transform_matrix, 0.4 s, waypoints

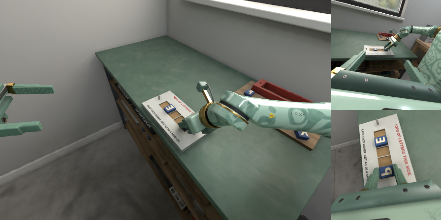R 489 -79 44, 50 35 -79, 57 -82 0, 39. L 399 275 214, 29 -93 -21, -95 -30 -2, 110. Base. Camera 172 0 433, 69 0 -72, -1 -100 0
right matrix: 0.654 0.568 0.500 0.489 0.450 -0.823 0.346 -0.079 0.608 -0.001 -0.794 0.044; gripper: 0.039
left matrix: 0.044 -0.955 0.294 0.399 -0.202 -0.297 -0.933 0.275 0.978 -0.019 -0.206 0.214; gripper: 0.110
base: 0.000 0.000 0.000

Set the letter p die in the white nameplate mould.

right matrix: 0.654 0.568 0.500 0.489 0.450 -0.823 0.346 -0.080 0.608 -0.001 -0.794 0.036; gripper: 0.034
left matrix: 0.043 -0.955 0.294 0.399 -0.202 -0.297 -0.933 0.274 0.978 -0.019 -0.206 0.214
